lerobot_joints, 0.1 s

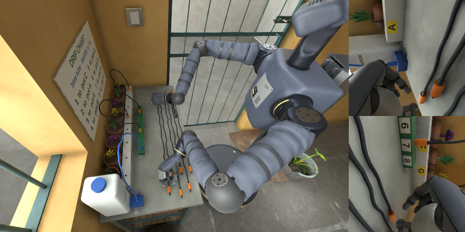R joints 89 14 -127 88 31 -80 64, 622 -154 37, 24 -73 -64, 95 32 0, 8, tips 15 30 124, 16 63 125, 6 44 74, -10 40 66, -22 39 59. L joints 81 45 -118 112 30 -108 78, 459 361 38, -23 73 -64, -95 -30 0, 9, tips 15 -30 125, 15 -65 126, 6 -44 75, -10 -40 66, -21 -39 60. Torso joints 659. Base. Camera 445 585 751, 5 -66 -75, -99 -14 6
{"right_j1.pos": 88.6, "right_j2.pos": 13.8, "right_j3.pos": -126.5, "right_j4.pos": 87.9, "right_j5.pos": 31.2, "right_j6.pos": -80.5, "right_j7.pos": 63.9, "right_grip.pos": 9, "right_thumb_x.pos": 14.9, "right_thumb_y.pos": 30.3, "right_thumb_z.pos": 124.2, "right_index_x.pos": 15.7, "right_index_y.pos": 63.2, "right_index_z.pos": 124.9, "right_middle_x.pos": 6.2, "right_middle_y.pos": 43.6, "right_middle_z.pos": 74.4, "right_ring_x.pos": -9.7, "right_ring_y.pos": 40.1, "right_ring_z.pos": 66.2, "right_little_x.pos": -21.6, "right_little_y.pos": 39.4, "right_little_z.pos": 59.4, "left_j1.pos": 80.6, "left_j2.pos": 45.4, "left_j3.pos": -118.2, "left_j4.pos": 112.1, "left_j5.pos": 30.4, "left_j6.pos": -107.8, "left_j7.pos": 78.0, "left_grip.pos": 10, "left_thumb_x.pos": 15.2, "left_thumb_y.pos": -29.9, "left_thumb_z.pos": 124.5, "left_index_x.pos": 15.1, "left_index_y.pos": -65.0, "left_index_z.pos": 126.1, "left_middle_x.pos": 6.4, "left_middle_y.pos": -43.8, "left_middle_z.pos": 74.7, "left_ring_x.pos": -9.8, "left_ring_y.pos": -40.2, "left_ring_z.pos": 65.8, "left_little_x.pos": -21.5, "left_little_y.pos": -39.0, "left_little_z.pos": 60.0, "t1.pos": 659.3, "forward.pos": 0.0, "left.pos": 0.0, "turn_left.pos": 0.0}

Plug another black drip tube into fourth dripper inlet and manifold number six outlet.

{"right_j1.pos": 87.9, "right_j2.pos": 14.3, "right_j3.pos": -126.3, "right_j4.pos": 87.9, "right_j5.pos": 30.2, "right_j6.pos": -80.1, "right_j7.pos": 63.6, "right_grip.pos": 9, "right_thumb_x.pos": 14.4, "right_thumb_y.pos": 29.8, "right_thumb_z.pos": 124.2, "right_index_x.pos": 15.6, "right_index_y.pos": 63.4, "right_index_z.pos": 124.9, "right_middle_x.pos": 6.5, "right_middle_y.pos": 43.4, "right_middle_z.pos": 74.5, "right_ring_x.pos": -9.8, "right_ring_y.pos": 40.0, "right_ring_z.pos": 66.3, "right_little_x.pos": -21.4, "right_little_y.pos": 39.1, "right_little_z.pos": 59.7, "left_j1.pos": 80.3, "left_j2.pos": 45.3, "left_j3.pos": -118.3, "left_j4.pos": 111.9, "left_j5.pos": 30.3, "left_j6.pos": -107.6, "left_j7.pos": 78.1, "left_grip.pos": 10, "left_thumb_x.pos": 15.3, "left_thumb_y.pos": -29.9, "left_thumb_z.pos": 124.5, "left_index_x.pos": 14.9, "left_index_y.pos": -65.4, "left_index_z.pos": 126.1, "left_middle_x.pos": 6.1, "left_middle_y.pos": -43.8, "left_middle_z.pos": 75.0, "left_ring_x.pos": -9.9, "left_ring_y.pos": -40.2, "left_ring_z.pos": 65.6, "left_little_x.pos": -21.3, "left_little_y.pos": -39.0, "left_little_z.pos": 60.0, "t1.pos": 661.0, "forward.pos": 0.1, "left.pos": 0.0, "turn_left.pos": 0.0}
